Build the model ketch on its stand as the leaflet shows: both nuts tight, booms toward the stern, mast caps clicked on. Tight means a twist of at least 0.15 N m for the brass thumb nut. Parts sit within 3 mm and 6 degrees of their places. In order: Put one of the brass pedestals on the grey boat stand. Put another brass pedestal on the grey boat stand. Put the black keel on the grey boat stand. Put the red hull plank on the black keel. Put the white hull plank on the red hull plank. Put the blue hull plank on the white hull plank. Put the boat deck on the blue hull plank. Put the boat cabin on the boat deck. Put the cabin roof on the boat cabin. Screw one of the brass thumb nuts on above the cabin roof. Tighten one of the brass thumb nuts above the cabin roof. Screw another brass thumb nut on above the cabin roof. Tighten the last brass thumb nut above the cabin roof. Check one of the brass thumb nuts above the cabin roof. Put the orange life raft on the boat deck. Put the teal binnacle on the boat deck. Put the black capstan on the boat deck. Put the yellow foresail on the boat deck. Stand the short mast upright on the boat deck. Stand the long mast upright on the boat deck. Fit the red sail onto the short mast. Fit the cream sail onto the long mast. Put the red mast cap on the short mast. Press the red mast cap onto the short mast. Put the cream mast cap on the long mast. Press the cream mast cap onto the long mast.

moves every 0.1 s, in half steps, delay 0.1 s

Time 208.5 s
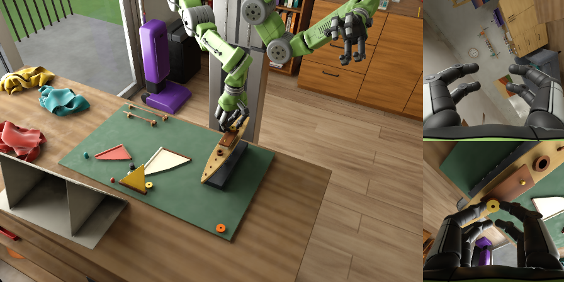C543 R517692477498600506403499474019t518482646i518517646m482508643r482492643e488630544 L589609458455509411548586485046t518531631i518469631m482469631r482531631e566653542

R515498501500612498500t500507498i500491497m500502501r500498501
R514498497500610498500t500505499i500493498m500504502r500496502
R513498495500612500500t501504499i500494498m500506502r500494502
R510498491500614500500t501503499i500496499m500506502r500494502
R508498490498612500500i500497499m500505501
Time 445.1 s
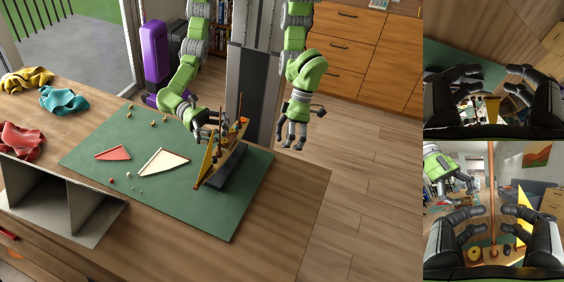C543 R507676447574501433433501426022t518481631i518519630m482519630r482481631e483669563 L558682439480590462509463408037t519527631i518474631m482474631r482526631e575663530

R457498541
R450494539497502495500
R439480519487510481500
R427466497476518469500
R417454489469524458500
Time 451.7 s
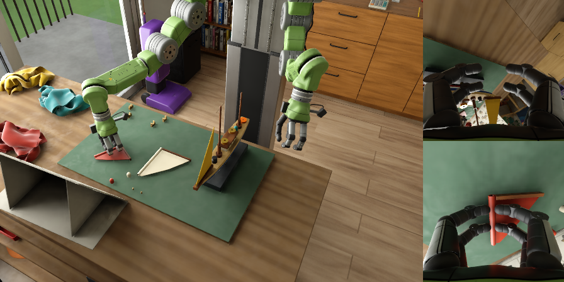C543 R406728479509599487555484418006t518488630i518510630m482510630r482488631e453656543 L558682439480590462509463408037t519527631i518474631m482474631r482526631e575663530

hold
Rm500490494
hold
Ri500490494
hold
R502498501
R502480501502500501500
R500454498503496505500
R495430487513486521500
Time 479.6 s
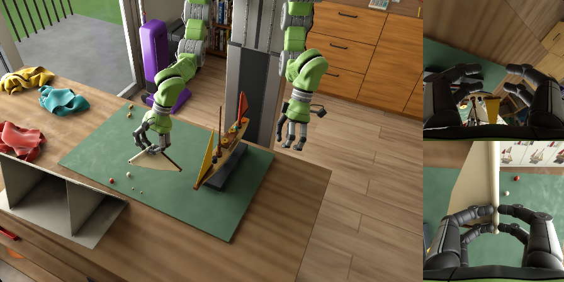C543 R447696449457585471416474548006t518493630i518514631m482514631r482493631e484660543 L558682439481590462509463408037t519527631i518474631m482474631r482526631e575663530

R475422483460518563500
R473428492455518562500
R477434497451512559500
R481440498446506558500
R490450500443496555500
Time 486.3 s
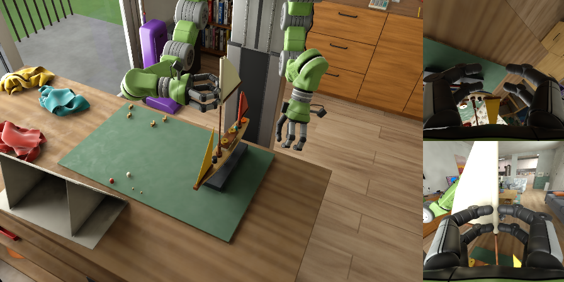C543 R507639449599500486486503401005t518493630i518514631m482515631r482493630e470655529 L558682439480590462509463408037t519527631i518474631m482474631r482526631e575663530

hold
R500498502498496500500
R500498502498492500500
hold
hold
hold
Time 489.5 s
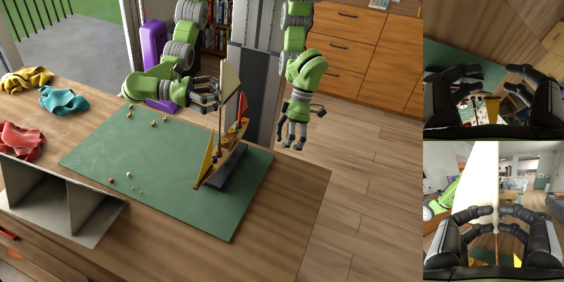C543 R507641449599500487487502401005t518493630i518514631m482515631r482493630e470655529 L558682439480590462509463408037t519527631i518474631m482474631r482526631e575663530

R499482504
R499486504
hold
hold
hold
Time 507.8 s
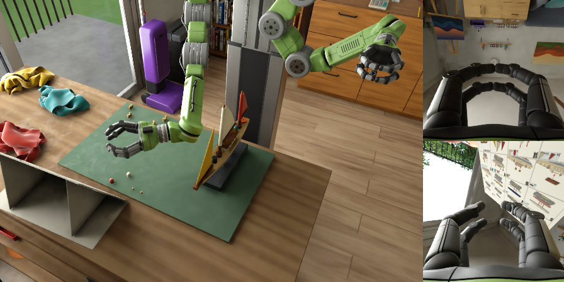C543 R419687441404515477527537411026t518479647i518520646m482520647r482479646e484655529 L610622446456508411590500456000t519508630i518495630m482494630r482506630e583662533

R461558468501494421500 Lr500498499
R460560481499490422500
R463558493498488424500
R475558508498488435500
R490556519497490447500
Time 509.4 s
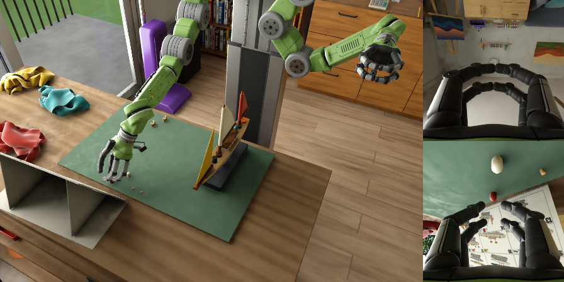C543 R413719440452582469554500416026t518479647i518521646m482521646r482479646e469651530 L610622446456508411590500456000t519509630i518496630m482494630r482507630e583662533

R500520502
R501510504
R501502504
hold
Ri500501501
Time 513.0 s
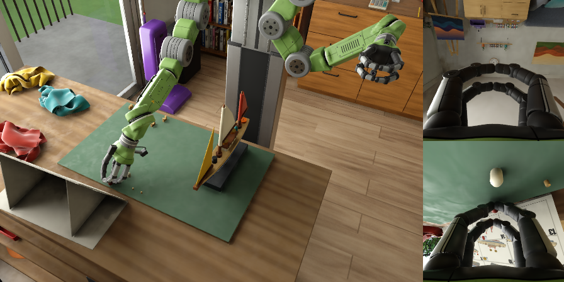C543 R413723440452582469554500416000t518495645i518507645m482505646r482493646e469651529 L610622446456508411590500456000t519509630i518496630m482494630r482507630e583662533

Rt500485502i500513502m500515502r500486502
Rm500510501r500490501
Rt500497500 Lr500499499
hold
Rm500501500 Li500501499
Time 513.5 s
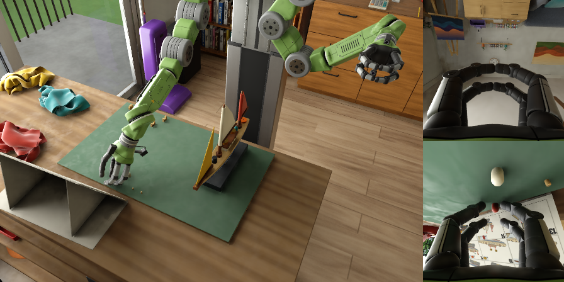C543 R413723440452582469554500416025t518479647i518520647m482521646r482479646e469651529 L610622446456508411590500456000t519508630i518495630m482494630r482507630e583662533

hold
Lr500498499
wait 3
Li500502499
hold
hold
R497496497
R494496491
R489498490500498498500 Lr500497499
R488500493
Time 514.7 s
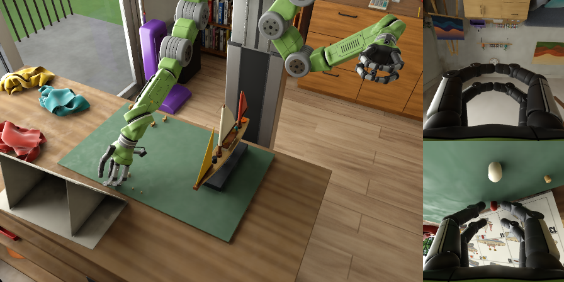C543 R412723438452582469555500416025t518479647i518520647m482521646r482479646e468649527 L610622446456508411590500456000t519508630i518495630m482494630r482507630e583662533

R491500496500500500500 Li500503499
hold
hold
hold
hold
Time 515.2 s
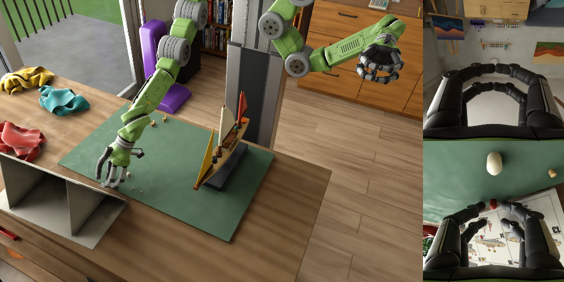C543 R410723437452582469555500416025t518479647i518520647m482521646r482479646e467649526 L610622446456508411590500456000t519509630i518496630m482494630r482506630e583662533

hold
R500498502
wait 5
R499500502
R499502502498500500500
hold
Ri500501500
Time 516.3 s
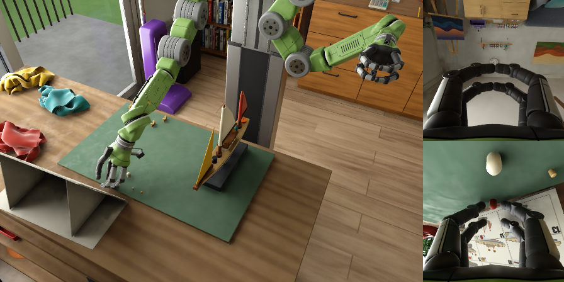C543 R410723437452582468555500416025t518479647i518520646m482521646r482479646e467649526 L610622446456508411590500456000t519509630i518496630m482494630r482506630e583662533

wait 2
Rt500505500i500496500m500495500r500504500
hold
Rt500505500m500495500r500504500
Rt500505500i500495500m500495500r500504500
Rt500505500i500495500m500495500r500504500 Lr500498499
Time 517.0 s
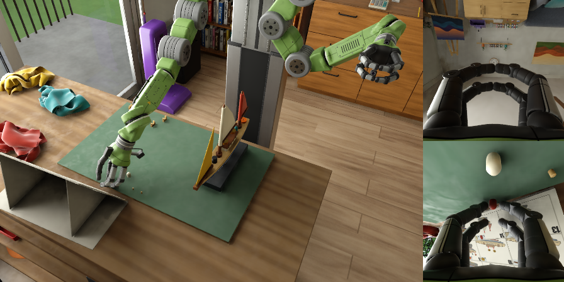C543 R410723437452582468555500416016t518485647i518517646m482515647r482483646e467649526 L610622446456508411590500456000t519509630i518496630m482494630r482506630e583662533

Rt500505500i500495500m500495500r500504500
Rt500505500i500495500m500495500r500504500
Rt500499500i500500499m500495500r500504500
Ri500500499m500495500r500504500
Rm500495500r500505500
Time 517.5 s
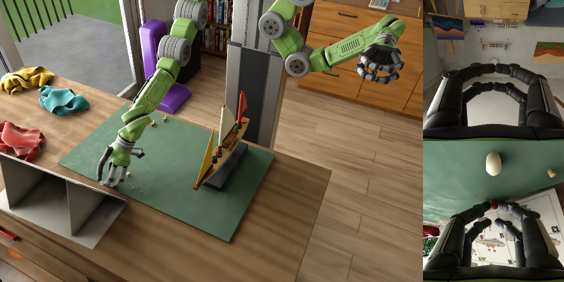C543 R410723437452582468555500416012t518488647i518516647m482508647r482489646e467649526 L610622446456508411590500456000t519509630i518496630m482494630r482507630e583662533

Rr500505500 Li500502499
Ri500501500r500505500
Rt500502499i500498499m500496498r500503498
Rt500507497i500491497m500490495r500508495
Rt501511496i500485495m500484492r500514493
Rt501509496i500486495m500486493r500513494
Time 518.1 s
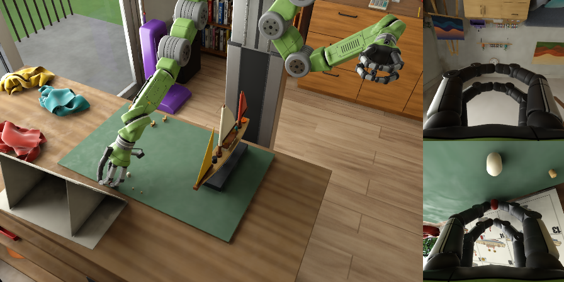C543 R410723437452582468555500416009t518490646i518515646m482504646r482493646e467649526 L610622446456508411590500456000t519509630i518496630m482494630r482507630e583662533

Rt500504498i500492497m500491496r500508497
Rt500503499i500494498m500493497r500506498
hold
hold
R500480502
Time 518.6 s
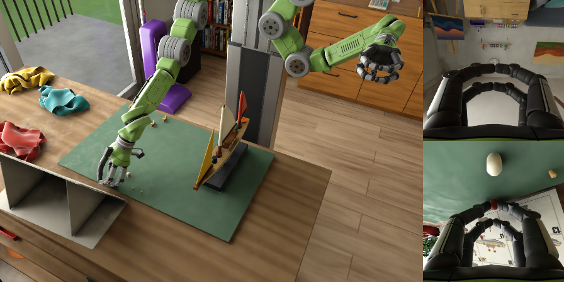C543 R410723437452582468555500416010t518489646i518515646m482504646r482492646e467649526 L610622446456508411590500456000t519509630i518496630m482494630r482507630e583662533

R503460503500498500500
R526444512504492499500t500505498r500508497
R551440525507482496500t500506497i500492497m500491495r500509496
R572436534509474496500t500507497i500490497m500489495r500511495
R585434537511468495500t500508497i500488496m500487494r500512494
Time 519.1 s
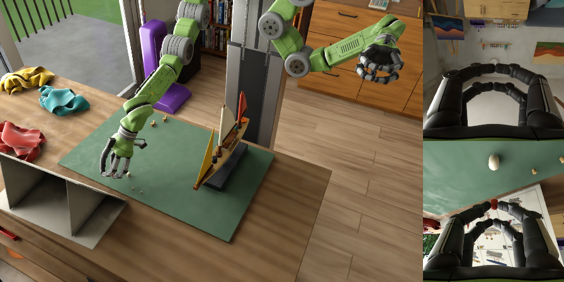C543 R418711440457584467563501422009t518489646i518515646m482504646r482493646e472651536 L610622446456508411590500456000t519509630i518496630m482494630r482507630e583662533

R588434538511464495500t500509496i500487495m500486493r500514493
R590436540511460493500t500510496i501485494m500484492r500515493
R590440540511456493500
R592440539509454494500i501485494
R592440539509452494500i501485494
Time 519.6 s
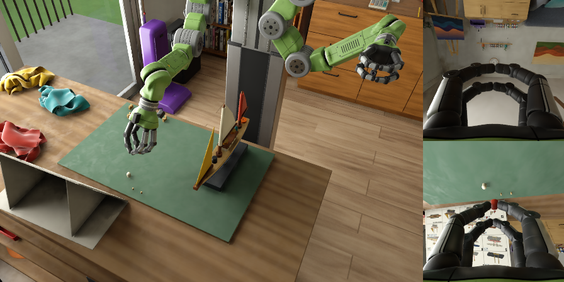C543 R443694451474588461587504450008t518490646i518514646m482504646r482493646e480651550 L610622446456508411590500456000t519509630i518496630m482494630r482507630e583662533

R592440539507450494500
R592442539505448495500
R592442541502448493500
R592442541501448494500
R594444541499448494500e512496524 Le500498500
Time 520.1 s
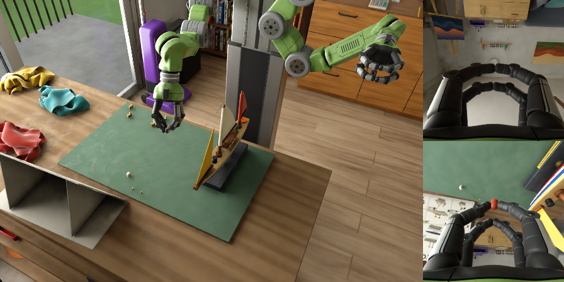C543 R469678461497590457600501495008t518489646i518514646m482504646r482493646e484647560 L610622446456508411590500456000t519509630i518496630m482494630r482507630e583662533

R594444541497448495500e511508518 Le500496500
R594446541495448495500
R595448543493450496500
R595450543491452496500
R597452542489456497500
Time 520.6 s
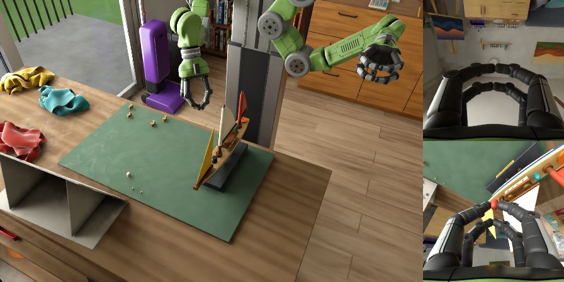C543 R495664472520588456591499541008t518489646i518514646m482504646r482493646e487647567 L610622446456508411590500456000t519509630i518496630m482494630r482507630e583661533

R599454544488458495500
R597460542489462497500
R592470539489468497500
R576486535491474496500i501485494
R558504527493480498500i501485494
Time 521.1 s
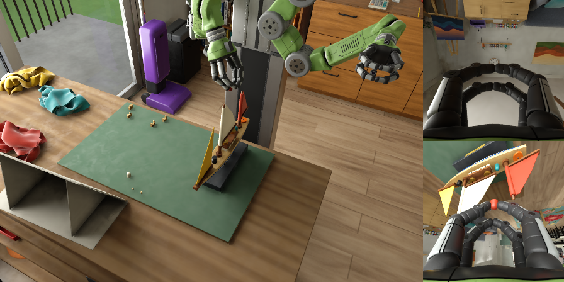C543 R521653483537582457573504569008t518489646i518514646m482504646r482493646e489647572 L610622446456508411590500456000t519509630i518496630m482494630r482507630e583661533

R535518516495488497500i501485494
R514522507497494497500t500507497i501490496m500489495r500511495
R503514503t500504498i502495498m500493497r500506497
Ri502495498
Ri502494498
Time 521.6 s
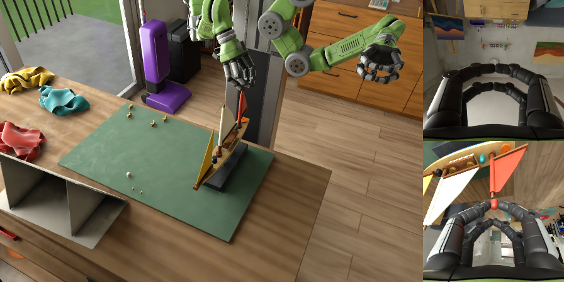C543 R528657486541580457567505574010t518489646i518515646m482504646r482492646e489650574 L610622446456508411590500456000t519509630i518496630m482494630r482507630e583661533

Ri502494498
Ri502493498
Ri502493498
Ri502493498 Lt500499499i500501499
R498500500i502493498
Ri502494498
Ri502493498
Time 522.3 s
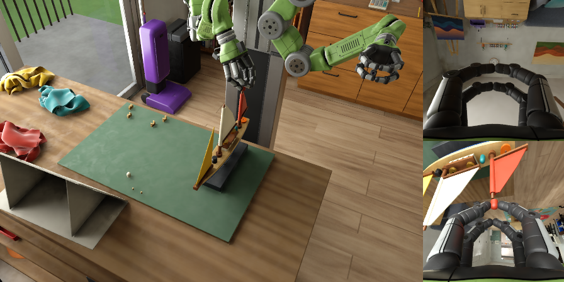C543 R528657485542580458567505574010t518489646i518515646m482504646r482492646e489650574 L610622446456508411590500456000t519509630i518495630m482494630r482507630e583661533

Ri502493498
Ri502493498 Lm500501498
Ri502493498
Ri502493498
Ri502493498 Lm500502499
Rt500504499i502493497 Li500502498
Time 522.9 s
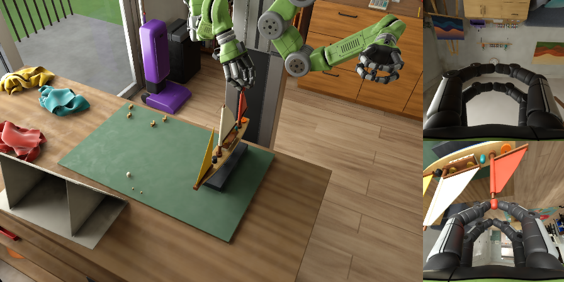C543 R528657485542580458567505574010t518489646i518515647m482504646r482492646e489650574 L610622446456508411590500456000t519509630i518495630m482493629r482506630e583661533

Ri502493497
Ri502493497 Li500502499
Rt500505498i502494498
R497500503499500502500i503495498
R494500501i503495498
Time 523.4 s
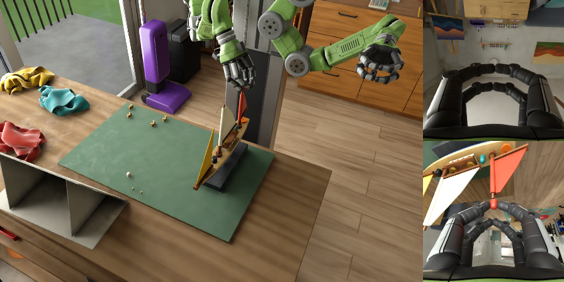C543 R528657485541580457567505574010t518488647i518514646m482504646r482492646e489650575 L610622446456508411590500456000t519509630i518495630m482493630r482506630e583661533

R496502501i503494498e501510496 Lr500498499e500498500
Ri503494498e501512496
R499502502i503494498 Lm500503499
Ri503494498 Lt499498499
Ri503494498 Li500503499
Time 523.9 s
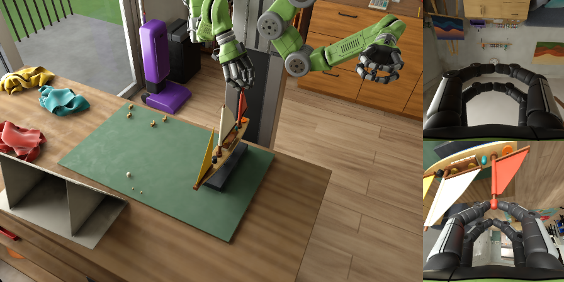C543 R528658485541581457567506574010t518489646i518514646m482504646r482492646e489652574 L610622446456508411590500456000t518508630i518496630m482493630r482506630e583661533

Ri503494498
Ri503494498
Ri503494498
Ri503494498
Ri503494498
Ri503494498 Li500502499
Ri503494498
Ri503494498
Ri503494498
R499502502i503494498
R499506502i503494498
Ri503494498
R498502500i503494498
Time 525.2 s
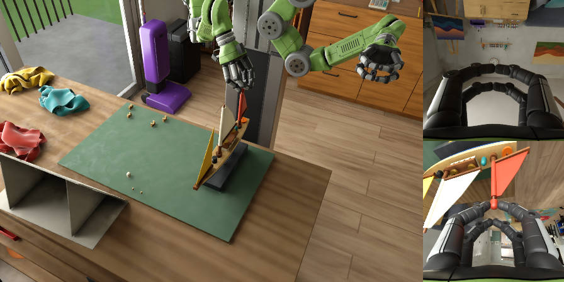C543 R527659485541581457567506574010t518489646i518514646m482504646r482492646e489652574 L610622446456508411590500456000t518508630i518496630m482493630r482506630e583661533

Ri504494498
Ri504494498 Lm500502499
Ri504494498 Lt500499500
Ri504494498
Ri504494498 Lt500499499
Ri504494498
Ri504494498
Ri504494498
Ri504494498
Ri504494498
Ri504494498
R500502502i504494498
R500504502i504494498
R499504502i504494498
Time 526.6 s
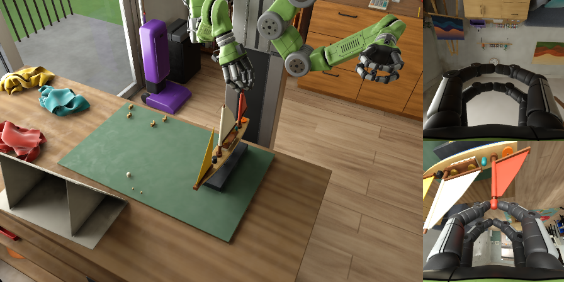C543 R528659485541581457567506574010t518489646i518514646m482504646r482492646e489652574 L610622446456508411590500456000t518509630i518496630m482493630r482506630e583661533

Ri504494498
Ri504494498
Ri504494498
Ri504494498
Ri504494498
Ri504494498
Ri504494498
Ri504494498
Ri504494498
Ri504494498
Ri504494498
Ri504494498
Rt499508496i504489495m500488494r500512495
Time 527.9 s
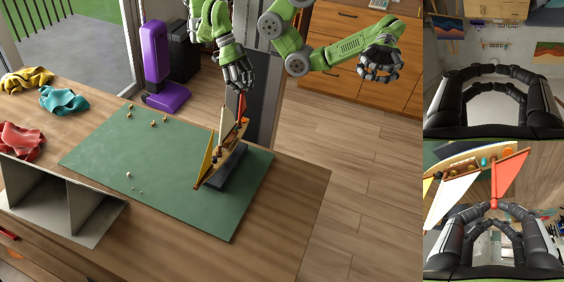C543 R527660485541581457567506574010t518489646i518514646m482504646r482492646e489652575 L610622446456508411590500456000t518509630i518496630m482493630r482506630e583661533

Rt499513494i504483492m500482490r500518491
Ri504482492r500519491
Ri504483493m500482490
Ri504483493 Lt501498500
Ri504483493
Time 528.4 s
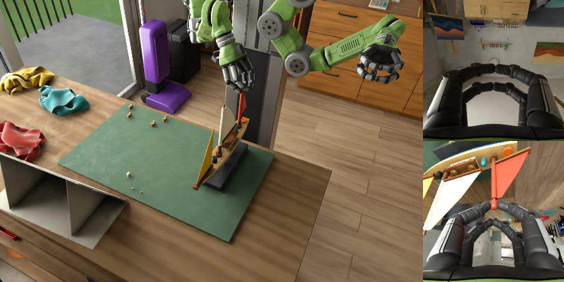C543 R527660485541581457567506574008t517490646i518514645m482504646r482493646e489652575 L610622446456508411590500456000t519508631i518496630m482493630r482506630e583661533

Ri504483493 Lt500498499
R499502502i504483493
R499506502i504483493
R500508500i503483493
R500512500t501514494i503481492m500480489r500520490
Rt501516492i503477489m500476486r500524487
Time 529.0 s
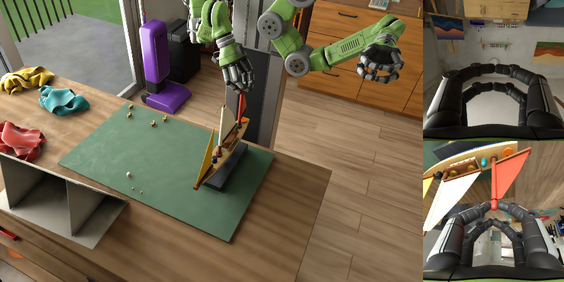C543 R528661485541580457567506574008t517490646i518514645m482504646r482493646e489653575 L610622447456508411590500456000t518508630i518495630m482493630r482506630e583661533

Rt501519490i503473486m500473482r500527483
Rt501521488i503470483m500469479r500530480
R498508500500500500500t501523487i503467481m500466476r500533478
Rt501526485i502464477m500463472r500536474
Ri502464477
R500510500i502464478
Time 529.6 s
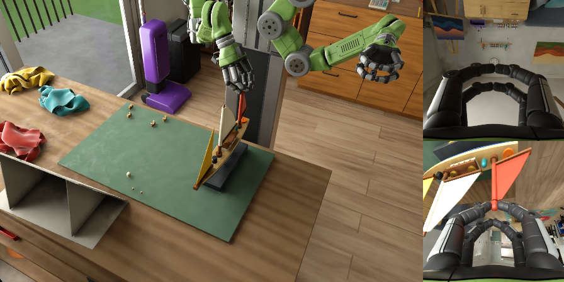C543 R527661485541580457567506574006t518491645i518513645m482503646r482494645e489653575 L610622447456508411590500456000t518508630i518495630m482493630r482506630e583661533

R500512500t500525485i502464478 Lt500499499
Ri502464478
Ri502464478
Ri502464478
Ri502464478
Ri502464478
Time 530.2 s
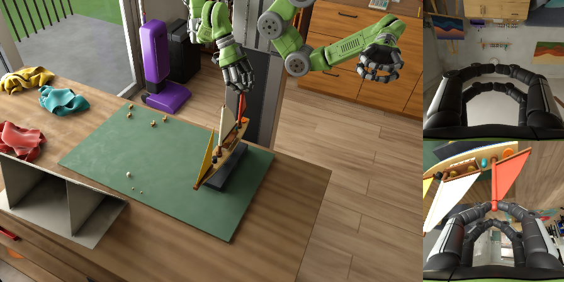C543 R527661485541580457567506574006t517491645i518513645m482503646r482494645e489653575 L610622447456508411590500456000t518509630i518495630m482493630r482506630e583661533

R500500500t501519488i500472482
R499486502
R499480504t501494504i500506505m500501501r500500502
R499484504t501497504i500503505r500502502
R500490502r500503501
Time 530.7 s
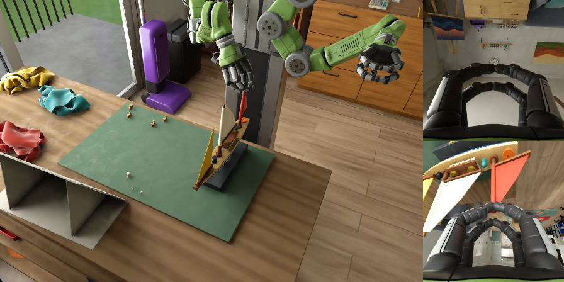C543 R527660485541581457567506574000t518494645i518508645m482504647r482492647e489653575 L610622446456508411590500456000t518509630i518495630m482493630r482506630e583661533

Rt500503501i500497501
Rt500502499i500496499m500497498r500505498
Rt500512494i500482491m500480490r500520489
R499498502t500522487i500469480m500467479r500533478
Rt500523486i500467478m500464476r500536476
